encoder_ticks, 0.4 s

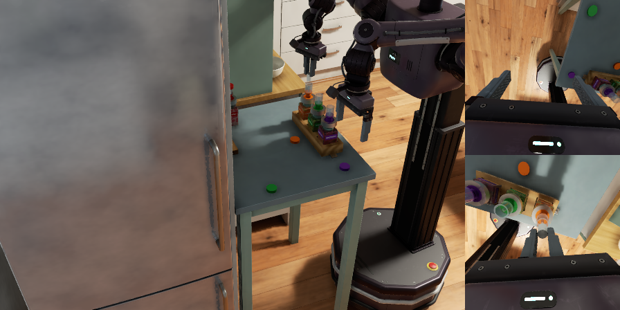R joints 149 67 -134 139 -83 23 -43, 328 -266 1104, -1 0 -100, 30 -95 0, 17. L joints 144 33 -134 100 -75 41 145, 489 216 1194, 0 0 -100, 0 -100 0, 110. Torso joints 801. Base. Camera 1314 1222 2058, -32 -73 -60, -91 42 -3
3745,2807,528,3626,1100,2311,1560,17,3691,2421,524,3181,1199,2518,3697,110,801,0,0,2048

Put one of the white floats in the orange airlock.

3736,2810,524,3629,1106,2298,1562,13,3692,2422,525,3182,1199,2517,3697,110,801,0,0,2048
